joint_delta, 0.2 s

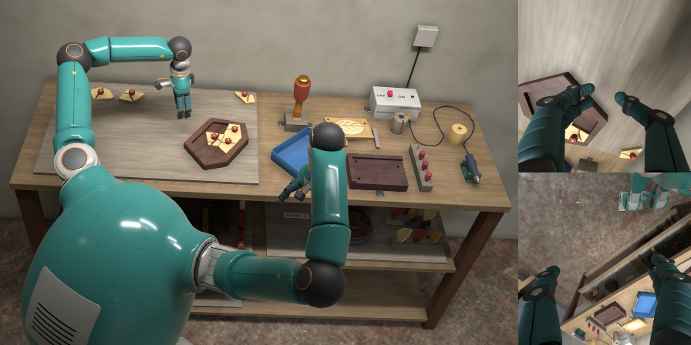R joints 68 138 0 113 -34 107 125, 290 -331 1113, 0 0 -100, 0 100 0, 126, tips 0 -75 146, 12 74 147, -12 74 147. L joints 137 78 -101 92 -69 84 93, 561 283 900, 1 -2 -100, 58 82 -1, 28, tips 0 23 145, 12 -22 146, -12 -23 147. Torso joints 335. Base. Camera -587 -667 2190, 61 33 -72, 57 -82 9

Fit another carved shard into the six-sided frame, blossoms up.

R499500500500500500500500 L487564505494484519419501t500500500i500500500m500500500 B500500500
